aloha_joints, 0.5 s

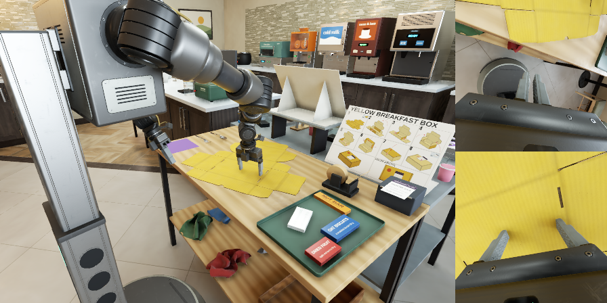R joints 65 1 -106 50 -53 -16 -54, 584 -62 797, 18 4 -98, 21 -98 0, 95. L joints 52 43 -114 131 -16 -54 -50, 287 124 881, 24 -43 -87, -8 -90 42, 10. Torso joints 876. Base. Camera -181 -748 1349, 61 68 -41, 73 -68 -2
[0.915, 0.745, -1.993, 2.291, -0.287, -0.947, -0.874, 0.09, 1.127, 0.013, -1.850, 0.865, -0.922, -0.272, -0.945, 0.86, 0.876, 0.000, 0.000, 0.000]

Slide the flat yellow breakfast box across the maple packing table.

[0.850, 0.738, -1.975, 2.218, -0.213, -0.917, -0.965, 0.05, 1.069, 0.054, -1.777, 1.099, -1.026, -0.485, -0.617, 0.86, 0.876, 0.000, 0.000, 0.000]
